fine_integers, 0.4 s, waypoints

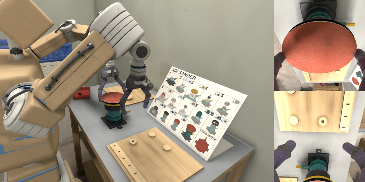R 390 -226 175, 0 1 -100, -100 2 0, 84, tips 0 -51 146, 0 50 146. L 389 -35 145, -1 -34 -94, 100 -1 0, 120, tips 0 69 146, 0 -68 147. Base. Camera 39 -721 524, 53 74 -41, 83 -56 5
39002,-22561,17514,-22002,22344,135,8393,0,-5054,14584,0,4999,14648,38946,-3535,14549,20419,20240,-3658,12038,0,6924,14633,0,-6774,14690,0,0,0

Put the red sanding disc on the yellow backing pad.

39001,-22570,17510,-22000,22341,148,8420,0,-5058,14563,0,5026,14605,39040,-3402,14505,20418,20244,-3658,10560,0,6491,14756,0,-6084,14870,15,7,0
